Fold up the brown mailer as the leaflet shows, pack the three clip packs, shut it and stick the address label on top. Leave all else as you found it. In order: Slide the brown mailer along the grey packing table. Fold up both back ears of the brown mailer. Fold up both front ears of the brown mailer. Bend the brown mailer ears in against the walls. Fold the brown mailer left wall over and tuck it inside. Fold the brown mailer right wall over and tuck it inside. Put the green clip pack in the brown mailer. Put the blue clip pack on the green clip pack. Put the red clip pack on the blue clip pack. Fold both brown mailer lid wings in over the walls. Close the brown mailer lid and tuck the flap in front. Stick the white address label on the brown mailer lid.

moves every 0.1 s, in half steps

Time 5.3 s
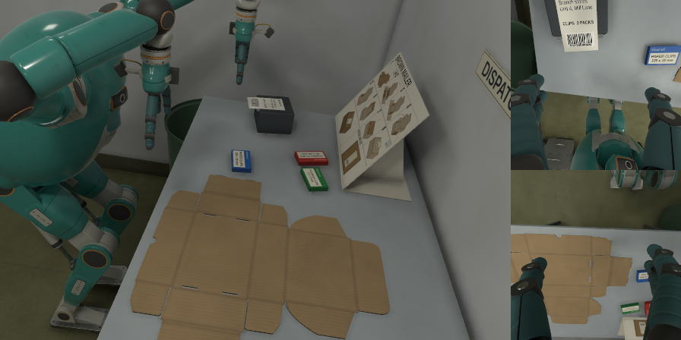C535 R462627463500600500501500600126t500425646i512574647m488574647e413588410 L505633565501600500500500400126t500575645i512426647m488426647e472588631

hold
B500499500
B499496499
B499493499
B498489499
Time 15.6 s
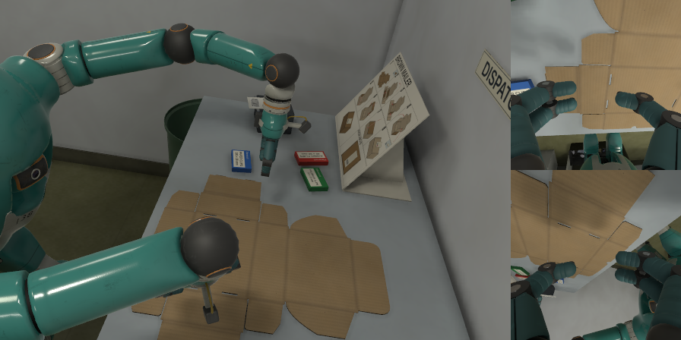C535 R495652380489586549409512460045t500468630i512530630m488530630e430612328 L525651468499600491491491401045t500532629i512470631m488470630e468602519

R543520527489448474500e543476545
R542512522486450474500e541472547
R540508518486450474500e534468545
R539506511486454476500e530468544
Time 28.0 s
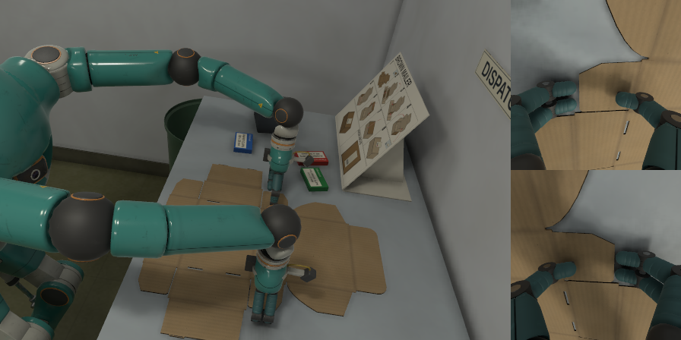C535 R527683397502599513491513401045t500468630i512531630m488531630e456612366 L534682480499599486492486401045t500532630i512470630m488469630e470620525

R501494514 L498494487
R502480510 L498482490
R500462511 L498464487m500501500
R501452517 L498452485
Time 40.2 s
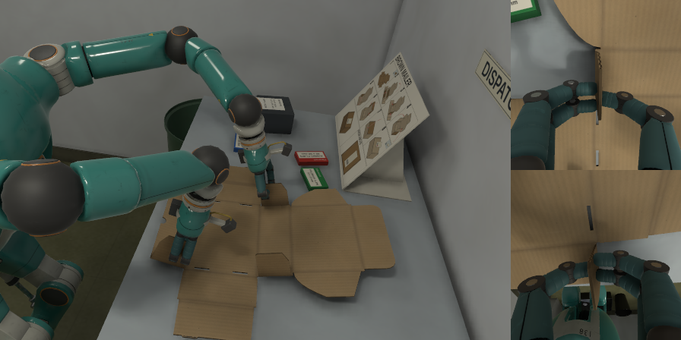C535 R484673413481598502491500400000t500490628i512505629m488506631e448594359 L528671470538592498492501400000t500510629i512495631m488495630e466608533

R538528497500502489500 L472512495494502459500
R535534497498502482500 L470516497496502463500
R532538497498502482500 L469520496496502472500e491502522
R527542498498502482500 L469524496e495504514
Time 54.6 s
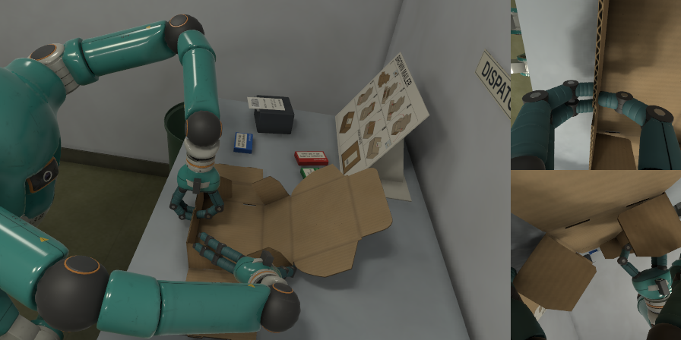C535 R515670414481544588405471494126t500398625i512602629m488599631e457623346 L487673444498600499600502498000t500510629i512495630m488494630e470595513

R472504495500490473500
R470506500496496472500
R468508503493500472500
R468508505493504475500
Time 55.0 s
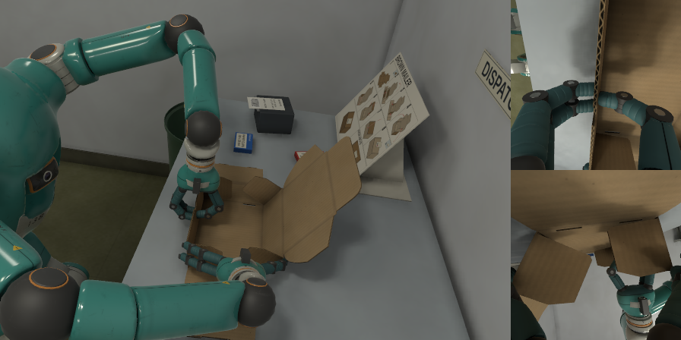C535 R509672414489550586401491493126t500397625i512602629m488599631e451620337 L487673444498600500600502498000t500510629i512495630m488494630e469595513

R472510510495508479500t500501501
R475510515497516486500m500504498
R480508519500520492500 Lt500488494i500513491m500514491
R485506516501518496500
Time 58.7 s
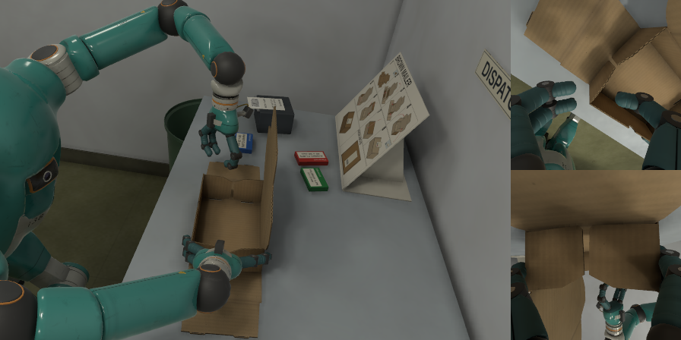C535 R505673419509551586400502509126t500408634i512576644m488580642e442616329 L499657481501600493555494416045t500532629i512470630m488469630e459595545

Rt500514508i500484506m500494504 L530510594494574495500
Rt500512507i500485505m500495503 L529514595494570495500e465518555
Rt500511507i500488505 L530524594496564496500
Rt500510506i500491503m500495502 L529544584496548496500
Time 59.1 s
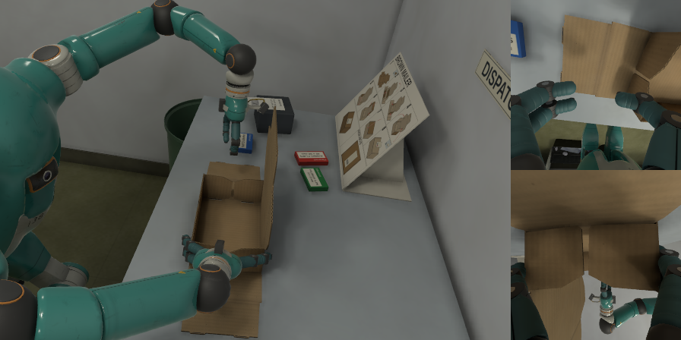C535 R504673419509551586400502509126t500407634i512576645m488582642e442616329 L505661501500599489509489401045t500531629i512470630m488469630e451600558

Rt500509506i500494503m500497502 L524568571494530497500
Ri500495502m500499501 L516580550494514497500
Rt500508505i500496502 L510580528
Rt500512507i500491504m500494503 L505566510
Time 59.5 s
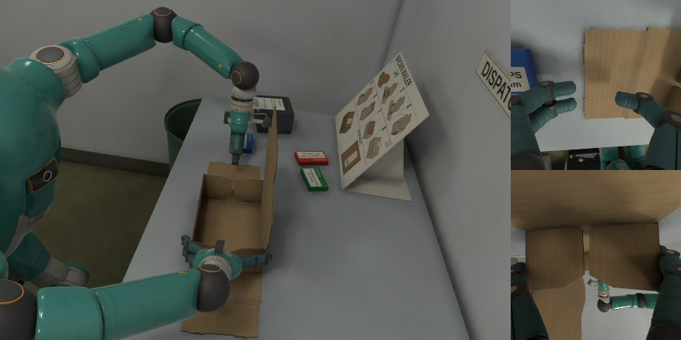C535 R505673419509551586400502510126t500407634i512578644m488584641e442616329 L507677510500599486499486401045t500531629i512470630m488469630e449607563

Rt500513507i500489504m500492503 L501550501
Ri500488504 L500530497
Rt500513507i500487505m500494503 L501516499
Rt500516509i500484506m500492504
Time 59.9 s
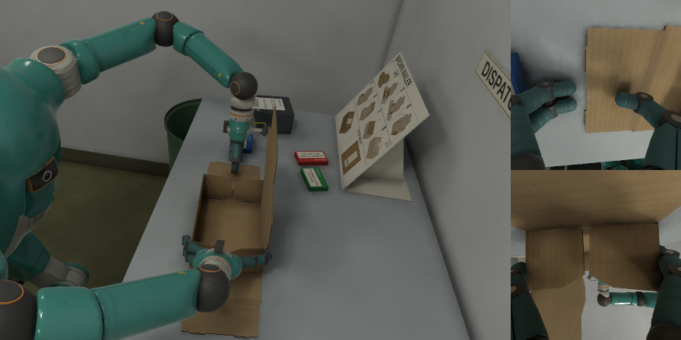C535 R505673418509551586400502510126t500408634i512577644m488582642e442616329 L508683510500599486499486401044t500531629i512470629m488470630e450610563

L500506500
Rt500517509i500483506 Li500499501m500499501
Rt500516508m500493503 Li500499502m500499502
Rt500514508i500485505m500495503
Rt500513507m500495502 L501506496
Rt500515508i500483505 L501506490
Rt500511506i500489504m500496502 L502506483i500498502m500499502
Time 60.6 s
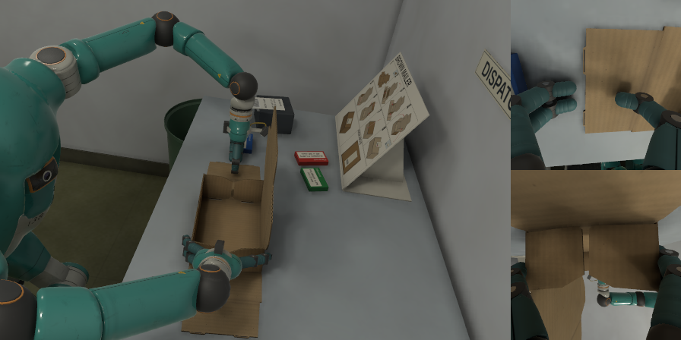C535 R505673418509551586400502509126t500407634i512576645m488581642e442616329 L508682510500599487500487401045t500531629i512470630m488470630e450610562

Rt500510506i500492503m500498501 L502504477e510498490
Rt500509505i500494503m500499501 L502502480e511496488
L502496486e508496491
Rt500510506i500491503m500497502 L501484490e503490494
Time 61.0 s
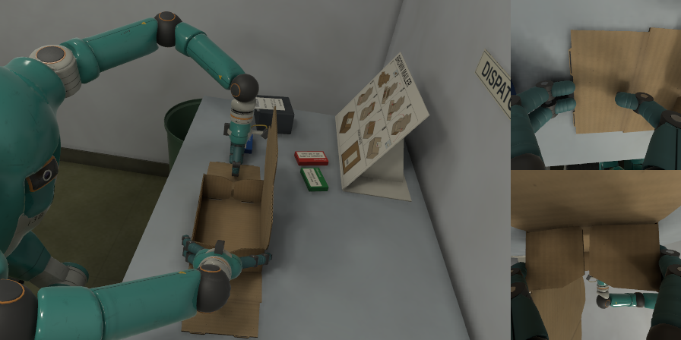C535 R505673419509551586400502509126t500408634i512578644m488583641e442616329 L508682506500599487499487401046t500531629i512468632m488468632e452609560

Rt500516509i500484505m500492504 L500470489i500501500e501490496
Rt500520510i500480506m500488505 L499460486497500500500m500502499e500490497
Rm500487505 L502454480i500503499m500503499e500482494
Rt500516509i500484506m500492504 L500456473492500500500i500504498m500505498e500484494
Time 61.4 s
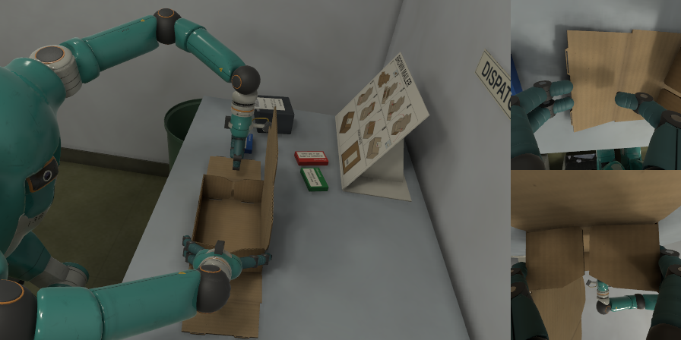C535 R505673418509551586400502510126t500408634i512576644m488580642e442616328 L508675504500599486500486401049t500531629i512465632m488465633e452606560

Rt500513507i500486505m500496502 L499458469486500501500i500506498e500490497
Rt500511507i500489505m500498502 L499462466480500501500m500507497e495500506
Rt500510506i500492504 L500466462473500500500i500507498m500508498e493500507
Rt500509506i500493503m500497502 L500476459467500500500i500507498m500508498e492510512
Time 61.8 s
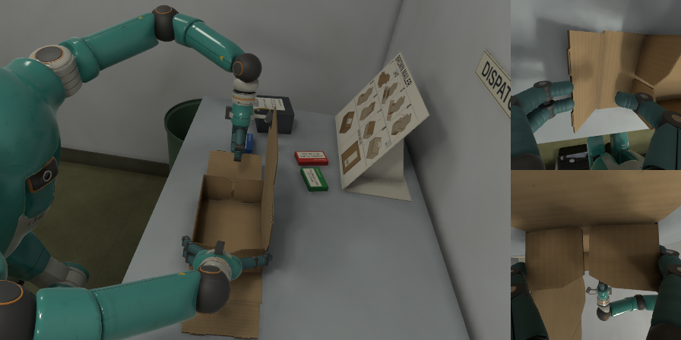C535 R505673418509551586400502510126t500407634i512577644m488582642e442616328 L508667499500597476500476403048t500531629i512467631m488467631e450605561

Rt500511506i500491503 L498484458463502501500i500506499e491512513
Rt500513507i500489504m500494503 L500498465466502501500e492514512
Rt500512507m500495503 L500508470475500501500i500501501e497520509
Rt500515508i500487505m500493503 L501514482485500502500i500498503m500499503e502518504
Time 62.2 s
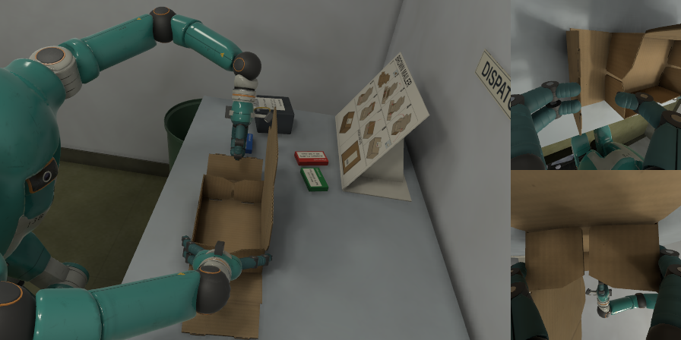C535 R505673418509551586400502510126t500407634i512577644m488583642e442616328 L508663490500588453499453412039t500531629i512476627m488476627e449608563

Rt500517509i500484505m500491504 L501518490493500502500i500496504m500496504
Ri500484506 L500518497i500493504m500494504
Rt500513508i500487505m500495503 Lm500490505
Rt500511507i500490504m500497502 Lm500493502
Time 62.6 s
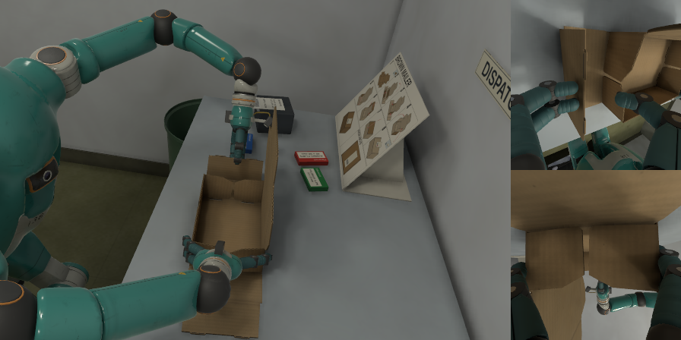C535 R505673418509551586400502509126t500407634i512576645m488582642e442616329 L508665489500587450500450413043t500531629i512471631m488471631e449609563

Rt500510506i500492503 Lm500495502
Rt500512507i500489504m500494503 Lm500499500
Ri500490504m500495503 Lm500501499
R503506506t500506503i500495502m500497501 L501504501501500499500t500494501m500504499
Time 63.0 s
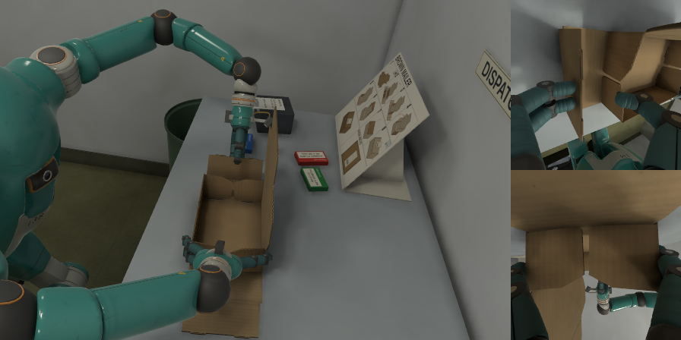C535 R505673418509551586400502510126t500407634i512577645m488583642e442616329 L508665489500587450500450413045t500531629i512469631m488468631e449609563

R503508511499498501500t500499500i500500501m500501500 L502510504506498497500m500504499
R506510517499494501500t500498499i500501499m500501499 L499520510511498494500
R506512520500494503500t500498498i500502498m500503498 L499526516514496491500t500497500m500500499
R505510515501496501500t500499498i500503498m500503497 L502530518518496489500t500498500
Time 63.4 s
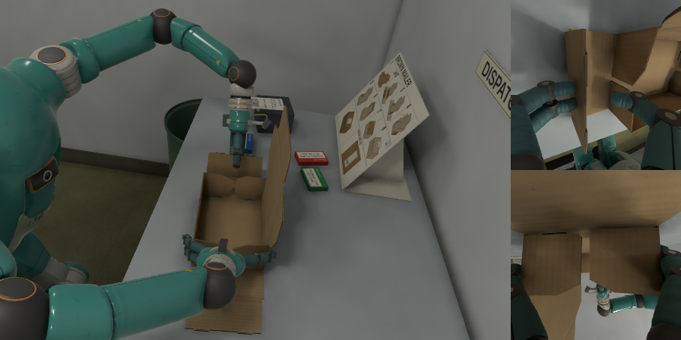C535 R506674421507551586400502506126t500402630i512580643m488586639e444617331 L508670492506591458499458409038t500525630i512470631m488470630e448609564

Rt500498497i500511493m500508494 L502532518518496489500
Rt500500499i500513491m500507494 L501532517517496491500t500499500
Rt500502501i500512490m500505495 L499534518515494492500t500499500
Rt500502500i500499500m500500499 L501530514511496494500
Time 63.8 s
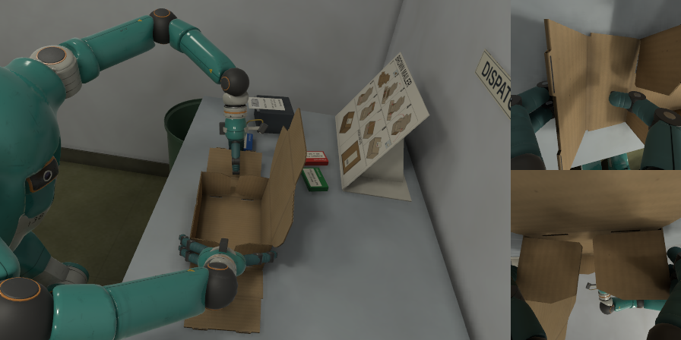C535 R506675422506551586400502506126t500400627i512591635m488592634e445618331 L509677496513594469500469405037t500524630i512470631m488470630e448609564

Rt500507505i500490507m500494504 L499524510t500502499i500502499m500501500
Rt500514509i500484509m500490506 L499516504501500499500t500497497i500506498m500505499
Rt500519512i500480509m500484508 L500508503t500491495i500511496m500510497
Rt500515509i500487506m500487507 Lt500487493i500513495m500513495
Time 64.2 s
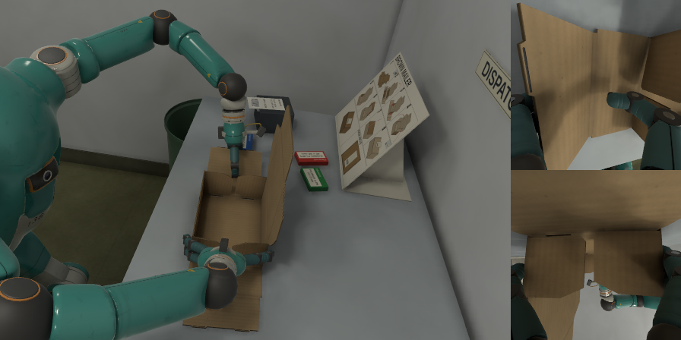C535 R506674422506551586400502506126t500409633i512579642m488583640e445618331 L509680497514595471500471404026t500519626i512476629m488476628e448610565

Rt500510506m500493503 Lt500490495m500510496
Rt500508506i500491505m500496503 Lt500492497i500509497m500508498
Rt500505504i500493504m500499502 Lt500495500i500507499m500506500
Rt500503503i500495503m500500501 Lt500495500i500507499m500506500
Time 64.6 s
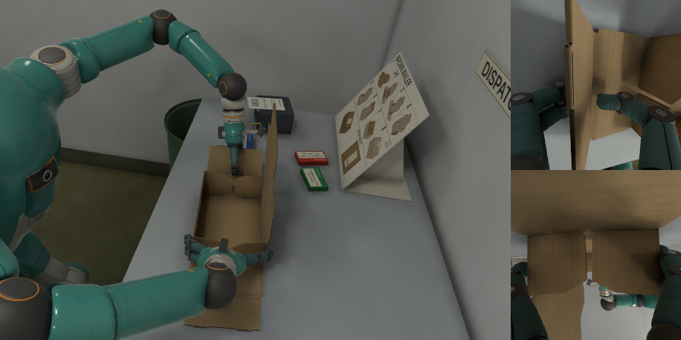C535 R506674421506551586400502506126t500409634i512579643m488583641e445618331 L509680497514595471500470404008t500509623i512485626m488485626e448610565

Rt500501501i500496502m500501500 Lt500495499i500507499m500507499
Rt500501501i500497502 L501496496506500500500t500494499i500508499m500507499
Rt500500501m500501500 L500492494513500498500t500494499i500508499m500507499
Rt500501501i500497502 L500482489521500498500t500494499i500508499m500507499
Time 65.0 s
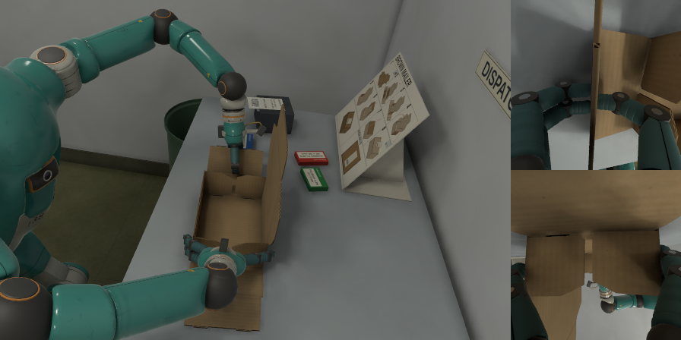C535 R506674421506551586400502506126t500405633i512581643m488585640e445618331 L509678497515596477500476403000t500505624i512488627m488488627e448609564

Rt500502501i500497501 L499472483531500496500t500493498i500509498m500509498e530468459
Ri500497501m500499500 L499464477532500495500i500510496m500510496e531464455
Rt500503502i500498501m500499500 L500460473525500493500t500492495i500512495m500511495
L500460470517500494500t500491495
